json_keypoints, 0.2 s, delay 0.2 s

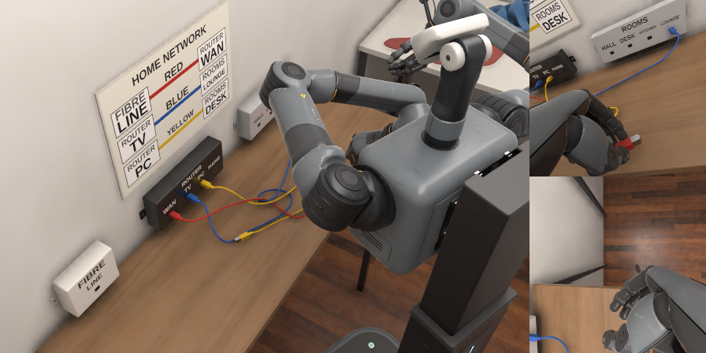R 490 -386 169, 35 82 -46, 0 -49 -87, 25, tips 17 26 123, 25 68 125, 6 67 124, -13 40 67. L 329 -134 60, 13 -15 -98, -76 -66 0, 6, tips 16 -35 123, 24 -58 125, 6 -58 124, -14 -43 56. Base. Camera -375 725 1077, 56 -43 -71, -60 -80 0
{"right": {"points": [447.9, -484.1, 224.3, 489.9, -375.0, 189.1, 489.8, -397.1, 149.6], "thumb": [16.9, 25.8, 123.4], "index": [25.4, 67.9, 124.7], "middle": [5.6, 67.2, 124.4], "ring": [-13.1, 40.4, 66.6]}, "left": {"points": [312.8, -115.8, 177.6, 319.1, -142.4, 60.0, 338.8, -125.2, 60.1], "thumb": [16.4, -35.2, 123.1], "index": [24.5, -58.0, 124.5], "middle": [5.6, -57.6, 123.7], "ring": [-13.6, -42.8, 56.0]}, "base": [0.0, 0.0, 0.000]}

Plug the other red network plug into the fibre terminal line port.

{"right": {"points": [447.1, -480.6, 226.2, 489.2, -371.4, 190.9, 489.2, -393.8, 151.2], "thumb": [16.7, 25.3, 123.2], "index": [25.2, 68.0, 124.2], "middle": [5.6, 67.1, 124.4], "ring": [-13.4, 40.0, 65.8]}, "left": {"points": [312.2, -113.2, 178.2, 321.0, -137.9, 60.7, 336.1, -124.8, 60.8], "thumb": [19.0, -50.5, 118.0], "index": [23.5, -48.6, 121.2], "middle": [5.6, -50.5, 120.5], "ring": [-13.4, -42.4, 56.4]}, "base": [-32.5, -2.8, 0.178]}
